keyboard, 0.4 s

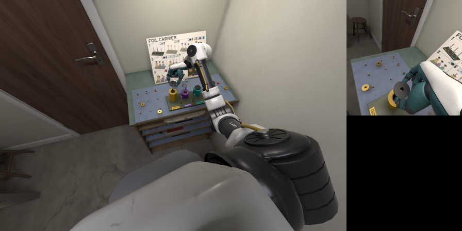R 0 498 525, -21 93 -30, -82 0 58, 23, tips 15 21 124, 15 72 125, 7 45 62, -10 43 56, -22 42 51. Base. Camera 672, 0 86 52, 100 0 0

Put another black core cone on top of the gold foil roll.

> a1 f2 s1 x15
